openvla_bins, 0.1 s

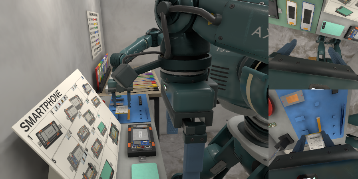R -58 70 867, 5 94 34, 100 -5 -1, 55. L 74 95 300, 5 94 35, -1 -35 94, 110. Base. Camera 1248, -5 -94 -35

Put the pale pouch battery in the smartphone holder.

138 133 114 129 128 128 107 128 128 128 128 128 128 255 128 128 128
